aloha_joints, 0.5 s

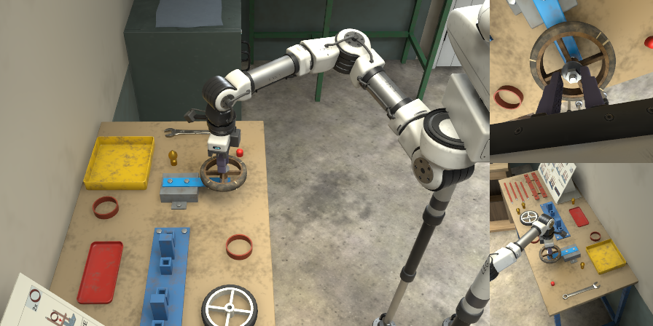R joints 65 107 -91 98 -73 87 43, 737 -136 109, 0 0 -100, -20 -98 0, 26. Torso joints 603. Base. Camera 698 799 1013, -1 -72 -69, -100 2 0
[1.142, 1.875, -1.582, 1.710, -1.270, 1.523, 0.756, 0.23, 0.603, 0.000, 0.000, 0.000]

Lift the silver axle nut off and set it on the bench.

[1.142, 1.914, -1.616, 1.708, -1.232, 1.484, 1.843, 0.23, 0.603, 0.000, 0.000, 0.000]
